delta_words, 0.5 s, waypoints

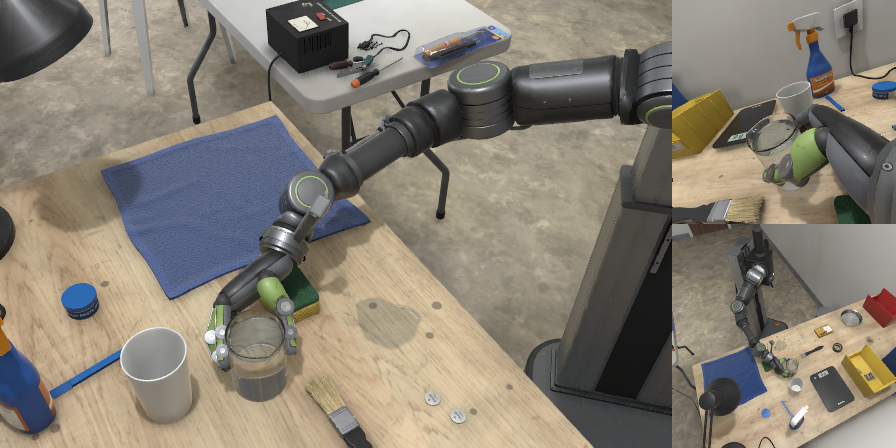R -100 695 503, 24 47 -85, -96 1 -27, 63, tips 15 9 113, 24 89 113, 6 87 114, -12 87 111, -28 82 97. Camera 1652, 0 69 72, 100 0 0

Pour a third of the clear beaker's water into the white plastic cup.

R left 11 up 30 away 16 cw 5 close 16t504543489i500480501m500486499r500494500l500498500
